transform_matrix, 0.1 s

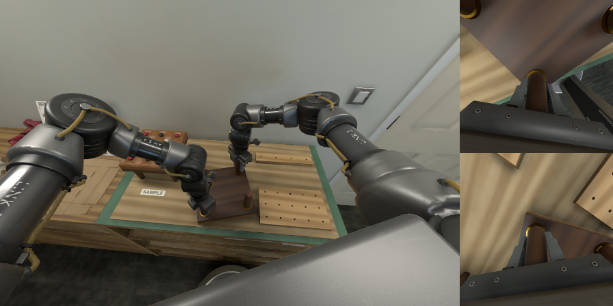R 561 -191 114, 0 0 -100, -92 -39 0, 36. L 401 9 113, 0 1 -100, -86 -51 0, 36. Base. Head -16 49. Camera 125 -21 742, 63 -18 -75, -27 -96 0
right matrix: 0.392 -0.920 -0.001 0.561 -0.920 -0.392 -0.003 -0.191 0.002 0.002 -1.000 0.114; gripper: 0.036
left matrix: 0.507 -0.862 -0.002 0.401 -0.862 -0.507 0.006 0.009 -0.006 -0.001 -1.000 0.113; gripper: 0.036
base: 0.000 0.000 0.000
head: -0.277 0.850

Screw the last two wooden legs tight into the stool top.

right matrix: -0.147 -0.989 -0.003 0.560 -0.989 0.147 -0.002 -0.189 0.002 0.002 -1.000 0.114; gripper: 0.026
left matrix: -0.018 -1.000 -0.003 0.402 -1.000 0.018 -0.001 0.007 0.002 0.003 -1.000 0.113; gripper: 0.026
